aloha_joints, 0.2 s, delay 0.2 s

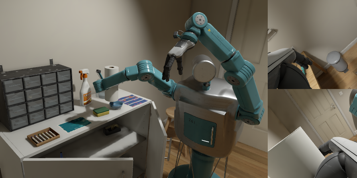R joints 146 0 128 88 -31 92 22, 339 -583 566, -54 -81 -21, -83 56 0, 92, tips 15 -10 124, 20 99 126, 4 94 127. L joints 160 -6 -78 38 90 -107 45, 555 0 769, 0 0 -100, -100 0 0, 96, tips 15 12 123, 21 -106 124, 4 -106 125. Torso joints 98. Camera 1243 384 975, -72 -61 -34, -66 75 5
[2.798, -0.096, -1.360, 0.665, 1.564, -1.863, 0.785, 1.00, 0.015, 0.012, 0.123, 0.021, -0.106, 0.124, 0.004, -0.106, 0.125, 2.553, -0.006, 2.233, 1.530, -0.542, 1.614, 0.382, 0.95, 0.015, -0.010, 0.124, 0.020, 0.099, 0.126, 0.004, 0.094, 0.127, 0.098]

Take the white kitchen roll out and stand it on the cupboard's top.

[2.796, -0.094, -1.360, 0.669, 1.564, -1.862, 0.787, 1.00, 0.015, 0.012, 0.123, 0.021, -0.106, 0.124, 0.004, -0.106, 0.125, 2.492, 0.074, 2.230, 1.435, -0.668, 1.372, 0.343, 0.80, 0.016, 0.008, 0.127, 0.020, 0.090, 0.128, 0.005, 0.088, 0.127, 0.099]
